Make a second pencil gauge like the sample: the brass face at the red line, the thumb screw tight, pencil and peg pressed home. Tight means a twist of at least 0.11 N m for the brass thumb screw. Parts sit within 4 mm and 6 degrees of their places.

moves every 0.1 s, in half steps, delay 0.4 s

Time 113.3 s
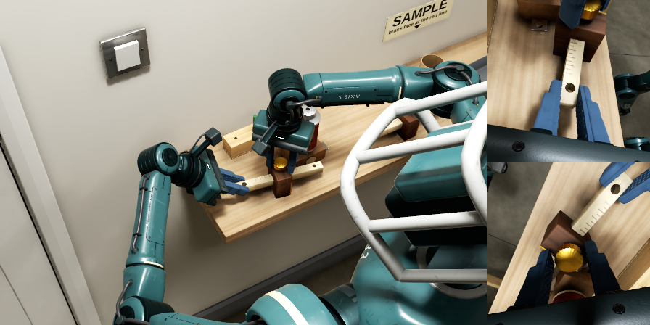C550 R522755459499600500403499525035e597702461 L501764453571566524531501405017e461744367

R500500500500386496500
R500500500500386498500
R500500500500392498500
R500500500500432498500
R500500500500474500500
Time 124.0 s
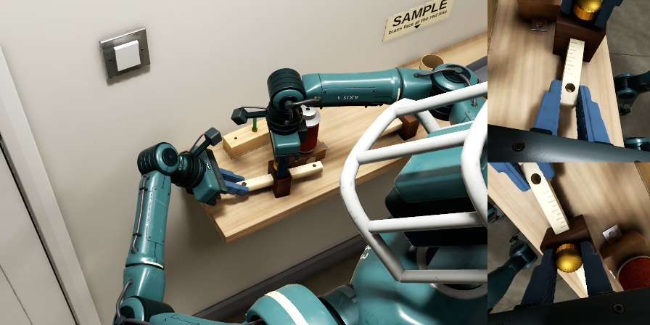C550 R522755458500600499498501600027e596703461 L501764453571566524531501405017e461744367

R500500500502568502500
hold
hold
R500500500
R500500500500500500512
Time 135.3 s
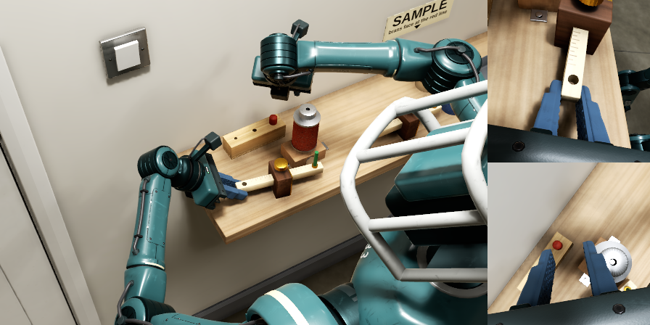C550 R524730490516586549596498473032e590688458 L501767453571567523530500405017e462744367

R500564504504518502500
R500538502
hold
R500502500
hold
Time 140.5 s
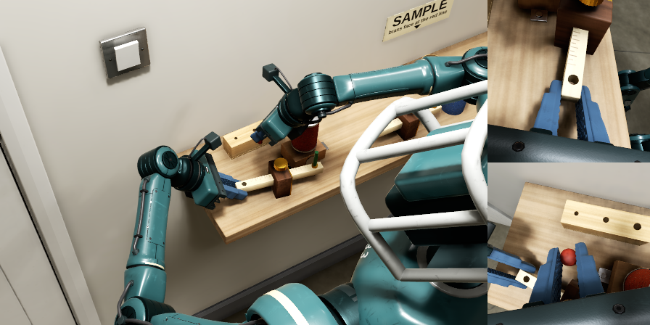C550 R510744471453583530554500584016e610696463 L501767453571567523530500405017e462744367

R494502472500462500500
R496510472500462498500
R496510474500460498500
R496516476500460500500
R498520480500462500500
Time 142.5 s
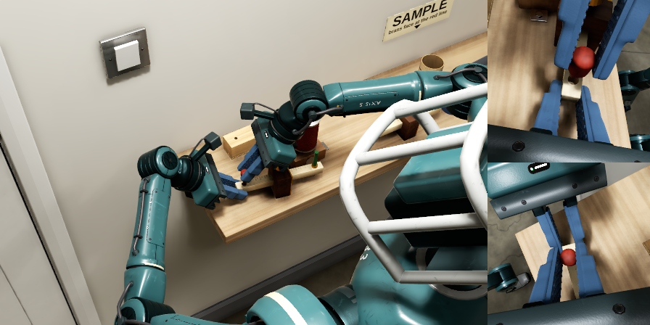C550 R502754452445583487477500597016e607705463 L501767453571567523531500405017e462745367

L500500500
hold
hold
R500508500
R500510500
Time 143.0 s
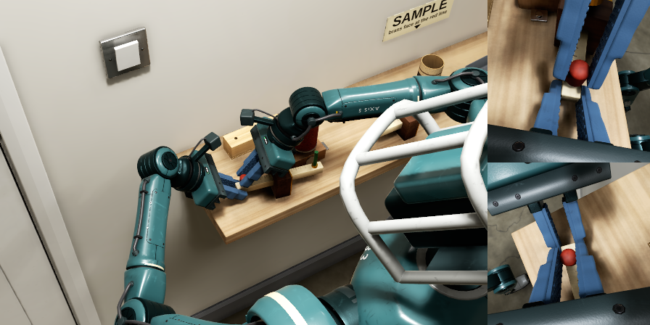C550 R502757452444582487477500597016e607707463 L501767453571567523531500405017e462745367

R500514500 L500496500
R502518500 L500494500
R502522500 L500490500
R502526500 L500488500
R500526500 L500484500
R502526500 L500482500
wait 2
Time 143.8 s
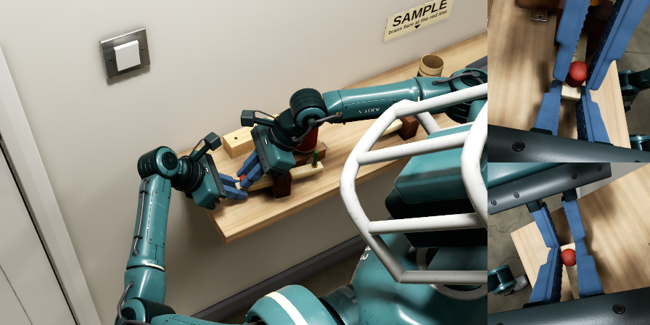C550 R502758452444582487477500597016e607708463 L501767453571567523531500405017e462745367

hold
R502516502 L500488502
R502508502 L500494502
R502500502 L500498502
R502496500 L500500500
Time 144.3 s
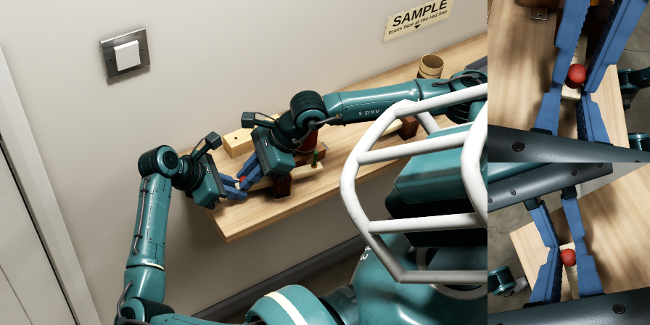C550 R502759452443581487477500597016e607709463 L501767453570568523531500405017e462745367

hold
R500496498
hold
hold
hold
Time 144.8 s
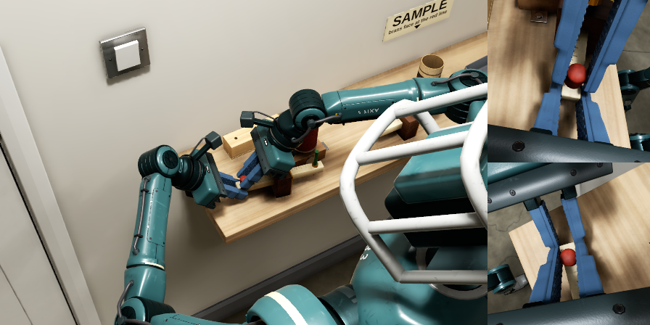C550 R502759452445582487477500597016e607708463 L501767453570567523530501405017e462745367

R500500500
R500500500500500498514 L500504500498500500514
R502500500 L500502500
L500500500500500498500
L500500500
R500498500 L498498500
R500480500 L484484494
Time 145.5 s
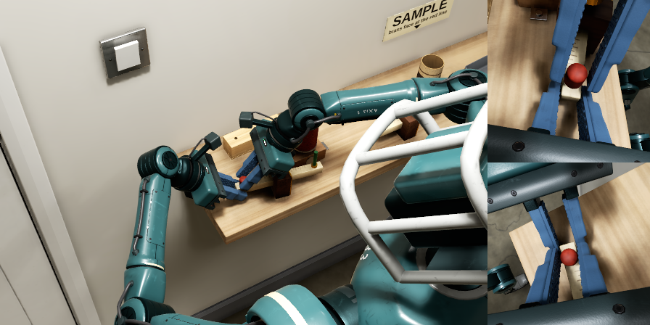C550 R502759452445583487477500597025e607708463 L501767453570567522530500405024e462745367

R502456498500500500530 L466466487500500500529
R518438492 L456450475
R536430485 L457438463
R556434477 L471430442
R570444471498500500500 L485428426
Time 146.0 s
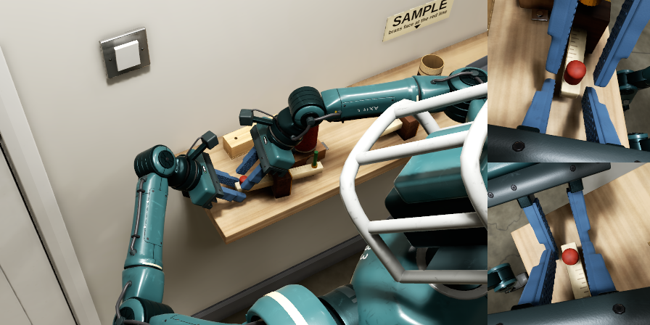C550 R502756452446583487477500597030e607707463 L498765452571567523531500405032e461744367

R579450467e576472499 L495430416
R581452467e576472495 L499432418
R579454467e574474491 L499442430
R573456467 L497458450
R560464475498500500500 L498478474498502500500
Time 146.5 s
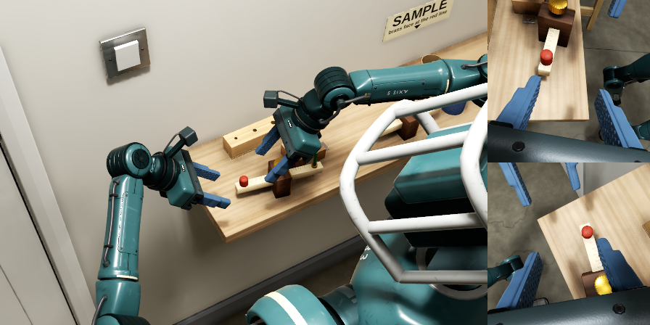C550 R513741448445583487477500597060e617699464 L491750441571567523531500405060e453740358

R542472483
R522486492
R508494496
R500500498
hold
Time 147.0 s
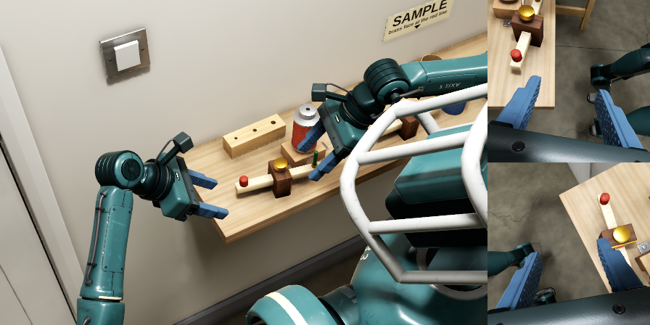C550 R533729439445583487478500597060e635694461 L490737426571567523530500405060e448736347

hold
L500498500
hold
hold
hold
hold
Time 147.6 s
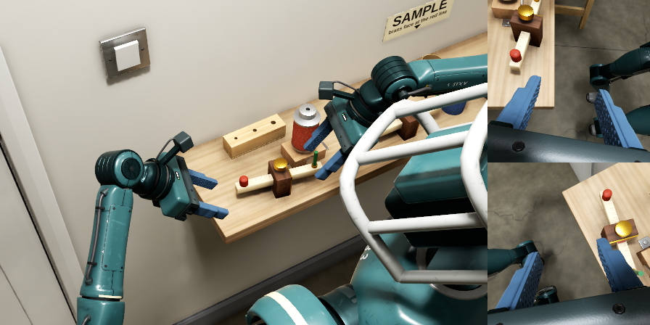C550 R535727439445583487477500597060e637693461 L490737426571567522530500405060e448735347

hold
hold
hold
hold
hold
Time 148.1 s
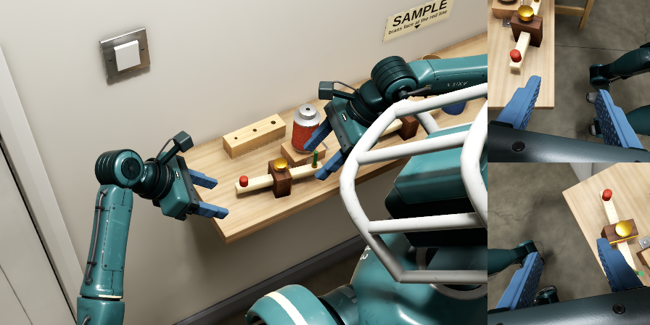C550 R535727439445583487477500597060e637693461 L490737426571567522530500405060e448735348

hold
hold
hold
hold
hold
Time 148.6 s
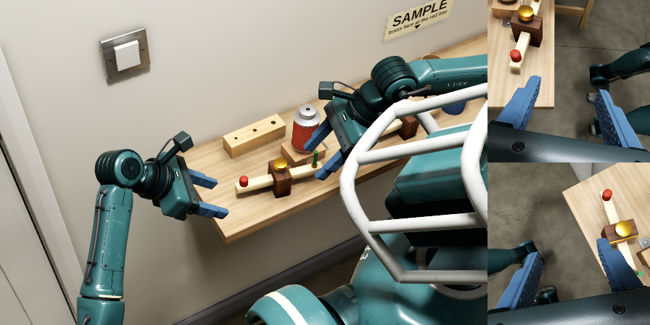C550 R535727439445583487477500597060e637693461 L490737426571567522530500405060e448735348

done
